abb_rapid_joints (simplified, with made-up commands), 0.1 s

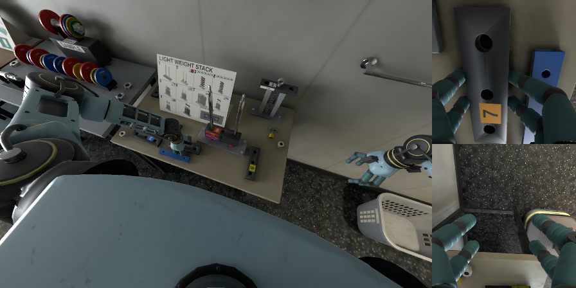R joints 36 72 -49 91 -105 79 11, 444 -439 162, 0 0 -100, -100 -7 0, 64, tips 19 -40 131, 19 40 131, -19 40 131, -19 -41 131. L joints 71 61 -124 106 -126 44 -113, 349 293 17, 7 0 -100, -100 -4 -7, 46, tips 18 11 131, 19 -51 131, -19 -51 131, -19 11 131. Torso joints 777. Base. Camera 112 21 716, 42 15 -90, 34 -94 0
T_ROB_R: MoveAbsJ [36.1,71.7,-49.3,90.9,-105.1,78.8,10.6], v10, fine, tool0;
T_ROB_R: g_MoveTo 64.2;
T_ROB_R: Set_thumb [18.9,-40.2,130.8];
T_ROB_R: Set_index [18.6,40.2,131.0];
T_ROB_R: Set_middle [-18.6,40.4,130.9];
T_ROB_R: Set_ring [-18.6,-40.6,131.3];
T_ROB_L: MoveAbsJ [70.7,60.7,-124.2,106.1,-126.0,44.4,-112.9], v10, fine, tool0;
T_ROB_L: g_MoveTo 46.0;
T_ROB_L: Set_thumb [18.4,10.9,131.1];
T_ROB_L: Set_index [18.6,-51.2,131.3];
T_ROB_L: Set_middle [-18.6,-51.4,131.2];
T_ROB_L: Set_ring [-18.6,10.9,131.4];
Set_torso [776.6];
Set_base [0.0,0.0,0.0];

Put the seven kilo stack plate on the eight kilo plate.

T_ROB_R: Set_thumb [18.9,-40.0,130.8];
T_ROB_R: Set_index [18.6,41.2,130.9];
T_ROB_R: Set_middle [-18.6,41.4,130.9];
T_ROB_R: Set_ring [-18.6,-40.3,131.3];
T_ROB_L: MoveAbsJ [70.7,60.7,-124.2,106.1,-126.1,44.4,-112.9], v10, fine, tool0;
T_ROB_L: g_MoveTo 27.9;
T_ROB_L: Set_thumb [18.3,-19.0,112.0];
T_ROB_L: Set_index [18.6,4.1,119.4];
T_ROB_L: Set_middle [-18.6,4.1,119.3];
T_ROB_L: Set_ring [-18.6,-32.0,96.8];
Set_base [0.0,0.1,0.0];
